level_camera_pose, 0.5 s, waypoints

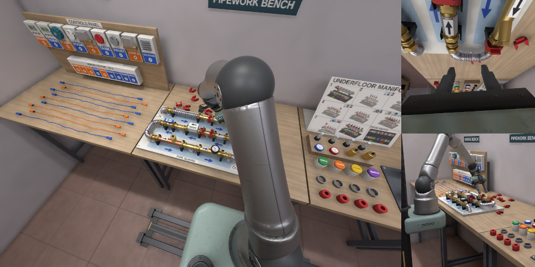R 154 570 485, 58 81 -7, 11 1 99, 52. Base. Camera 707, 0 81 59, 100 0 0
R539642371558581493511501599052 B500500500

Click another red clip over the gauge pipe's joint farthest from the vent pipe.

R577658373549587507487500599052
